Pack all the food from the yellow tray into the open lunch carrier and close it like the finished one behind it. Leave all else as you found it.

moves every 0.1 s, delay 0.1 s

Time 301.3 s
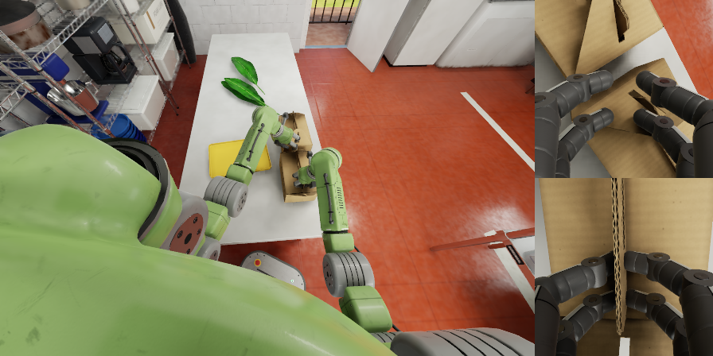C561 R541675339489597523599510509000t518493643i518506642m482506642r482494642e552625247 L531664382548584525582467453018t519517647i518483647m482483647r482517647e475614293

Rt500515492i500481490m500481490r500519490 L500492499
Rt500512493i500485492m500485492r500515492 L499482505
L499474510
L499474512
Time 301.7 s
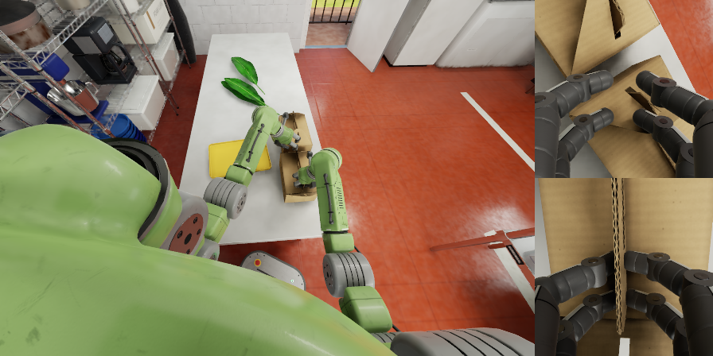C561 R541676338489597523599510508000t518493643i518506642m482506642r482493642e552626247 L531662381548584525582467453018t519517647i518483647m482483647r482516647e475613293

L499474512
L499476510
L499485506
hold
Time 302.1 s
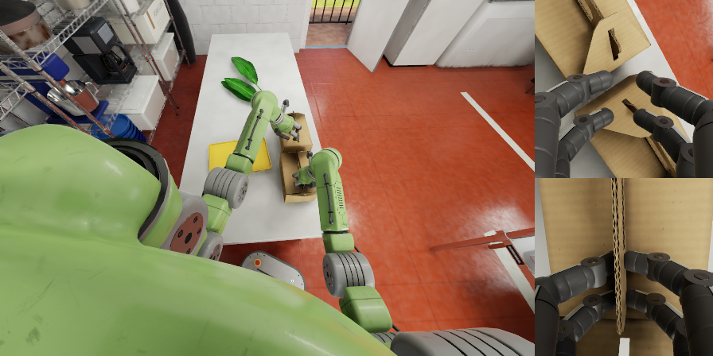C561 R541676338489597523599510508000t518493643i518506642m482507642r482493642e552626247 L530652386548584525582467453018t519517647i518483647m482483647r482517647e476608298

hold
hold
Rt500510495i500488494m500488494r500512494 L499494498501499502500t500502500i500498500m500498500r500502500
Rt500503498i500496498m500496498r500504498 L496489497501498504500
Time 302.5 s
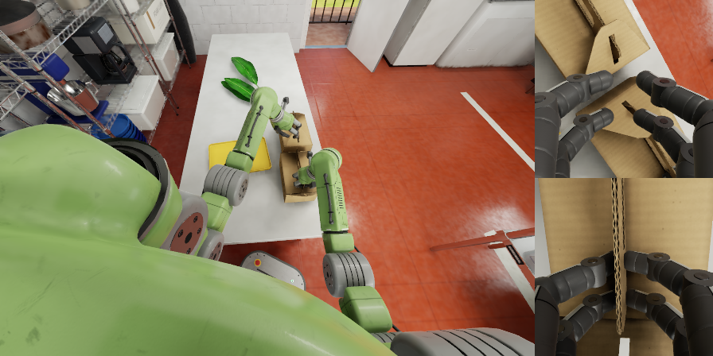C561 R541676338489597523599510508000t518493643i518506642m482507642r482493642e552626247 L530649388548584525582467453018t519517647i518483647m482483647r482517647e476607299

Rt500499500i500501500m500501500r500499500 L494485496502497506500t500507500i500493500m500492500r500507500
Rt500499500i500501500m500501500r500499500 L493483495503497507500t500502500i500498500m500498500r500502500
R500500499t500499500i500501500m500501500r500499500 L493481495503497507500t500505500i500494500m500494500r500506500
R500499499t500498500i500502500m500502500r500498500 L492482495502496508500t500501500i500498500m500498500r500502500
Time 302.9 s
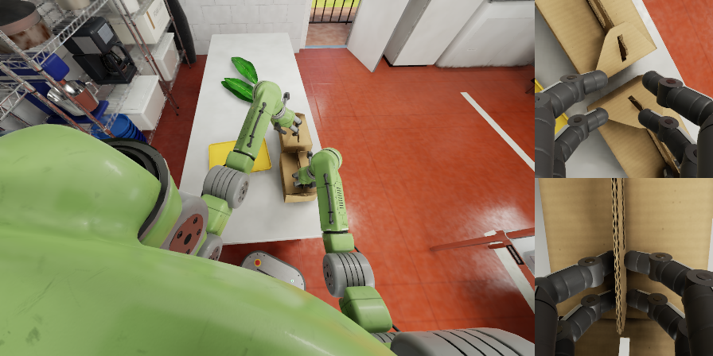C561 R541675339489597523599510508001t518491643i518508642m482509643r482491643e552626247 L527643387539587530587476456027t519522647i518479647m482479647r482521647e477605297

R500492499t500497500i500502500m500502500r500498500 L492481496503496508500t500507500i500493500m500493500r500507500e504496497
R500482499t500498500i500502500m500502500r500498500 L492481495503496508500t500502500i500498500m500498500r500502500e504500498
R500473499t500497501i500505501m500504501r500496501 L492482495502496507500t500506500i500494500m500494500r500506500e504499499
R500468497t500495502i500507503m500506503r500494503e500493503 L492482495502496507500t500501500i500498500m500498500r500502500e504497500
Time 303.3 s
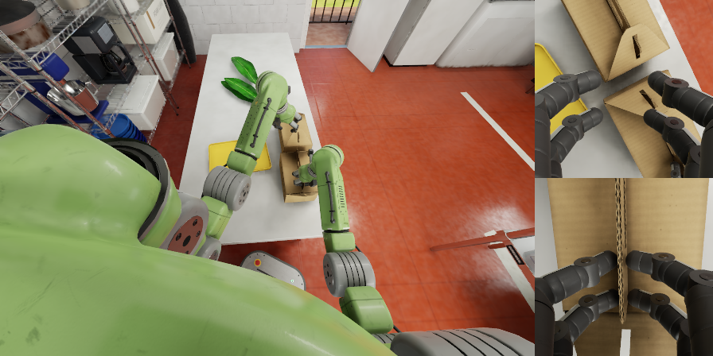C561 R541672339489596524599510508006t518488643i518510642m482510643r482489643e552624247 L524636385529589535591486460037t519527647i518474647m482474647r482526647e478603295

R501466488t500494502i500507503m500507503r500494503e501490497 L494484496502497506500t500506500i500493500m500493500r500507500e505498501
R502467476i500506503r500495503e501494496 L495488496502498505500t500510500i500489500m500489500r500511500e504500501
R503470465t500497501m500504501r500496501e501499493 L498492497t500513500i500486500m500487500r500514500e503499501
R504478455500500499500t500500501i500501501m500501501r500499501e502494464 Li500490500
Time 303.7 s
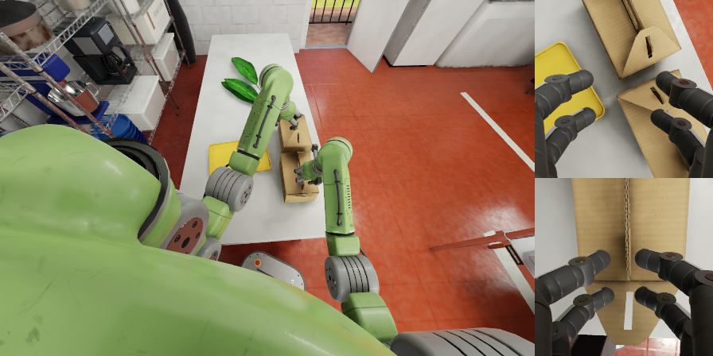C561 R542657332489597524599510508020t518482646i518518646m482517646r482482646e552622245 L520630384519590539593496464055t519536647i518465647m482465647r482535647e479603294

R504487450502500496500t500502500i500496499m500496500r500505499 L500498499500500501500e501501503
R503498448503500494500t500501500i500498500m500499500r500502500 Le502503503
R503513456503500494500t500502500i500496499m500497499r500504499e502510454
R502522469502500495500t500507498i500490497m500491497r500509497e503506460
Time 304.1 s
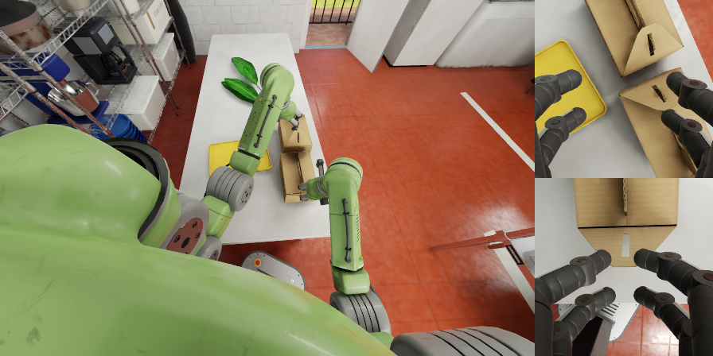C561 R544653312494596528600503509017t518483646i518516646m482516646r482484646e553623227 L520629384518590539593497464069t519542647i518457647m482458647r482543647e480604295

R501533484t500501500i500499500m500499500r500501500
R500534498500500499500t500498501i500504501m500503501r500496501
R499521513i500506502m500505502
R498506524
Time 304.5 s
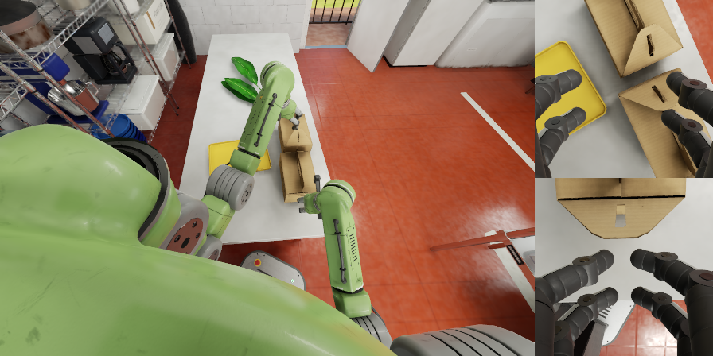C561 R544665308498596529600500508015t518484646i518515646m482515646r482486646e554626216 L520629384518590539593497464069t519542647i518457647m482458647r482543647e480603296

R497496530
R497494531
R497495530
R497499529
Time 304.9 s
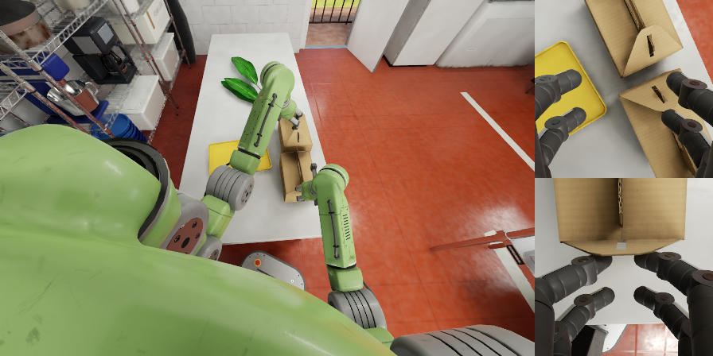C561 R543665321498596528600500509017t518483647i518516646m482516646r482483646e553626227 L520629384518590539593497464069t519542647i518457647m482458647r482543647e480603295

R498502524
R499504518
R499505511
R499502506
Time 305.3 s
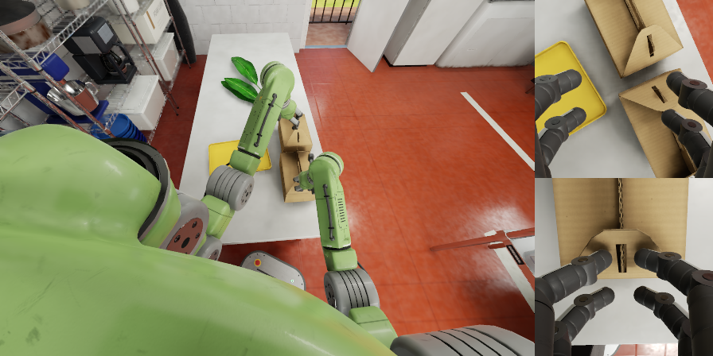C561 R542666330498596528600500509017t518483647i518516646m482516646r482483646e552625237 L520629384518590539593497464069t519542647i518457647m482458647r482543647e480603295

R500492498
R501481491i500501500
R501476487
R500475487
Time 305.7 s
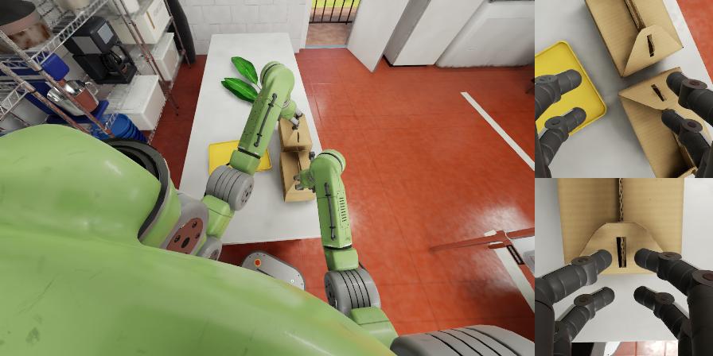C561 R542662330498596529600500509017t518483647i518517646m482516646r482483646e552624238 L520629384518590539593497464069t519542647i518457647m482458647r482543647e480603295

R501475487
R501477488
R501485492
hold
